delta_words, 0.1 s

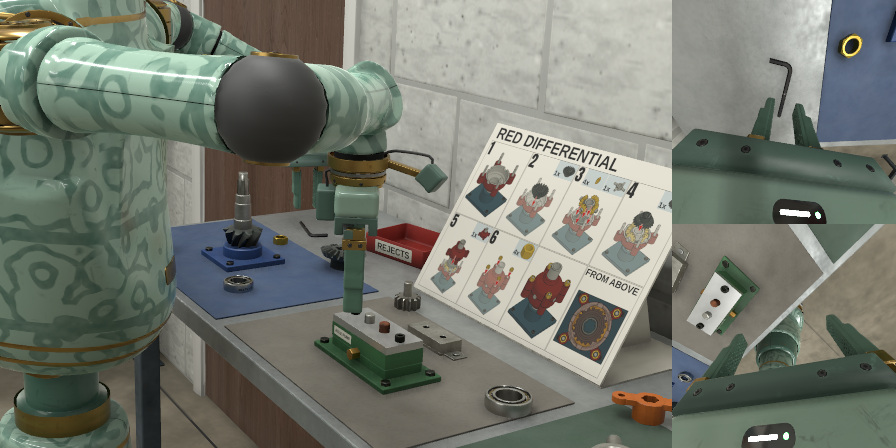R 33 378 1084, 0 100 0, -3 0 -100, 110. L -41 485 1856, 0 100 0, -97 0 -24, 26. Base. Camera 540, 1 27 96, 100 -3 0

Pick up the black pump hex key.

R right 0 L left 1 down 17 tipaway 0 B500500500
